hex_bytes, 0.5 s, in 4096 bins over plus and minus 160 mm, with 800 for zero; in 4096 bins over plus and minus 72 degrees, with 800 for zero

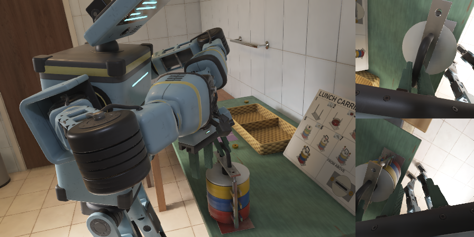R 21 387 633, -1 100 0, -64 -1 -77, 45. L 96 412 768, 32 94 7, -93 33 -17, 11. Base. Camera 1482, -4 36 93, 99 11 0

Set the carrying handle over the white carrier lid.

80080080080080080096281481182D8017A2811FFF800800800
